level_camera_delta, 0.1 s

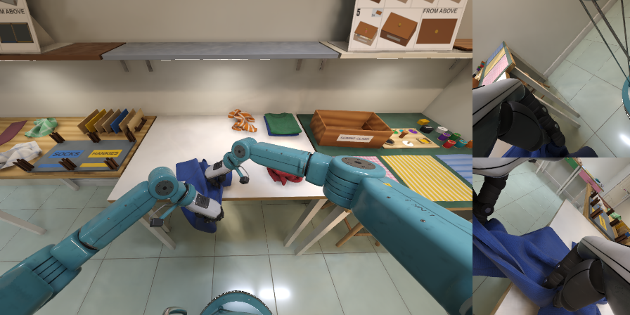R -76 533 357, 0 100 1, -100 0 6, 0, tips -7 43 120, 20 36 120, 5 48 126. L -84 528 216, 0 100 2, -100 0 8, 0, tips -1 -48 120, 18 -29 115, 4 -59 130. Base. Head -1 46. Camera 1339, 0 72 70, 100 0 0

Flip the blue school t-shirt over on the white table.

R500498500500499500500t525530489i499492495m501488493 L501500496499501500500t519477490i500500501m501523488 B500500500
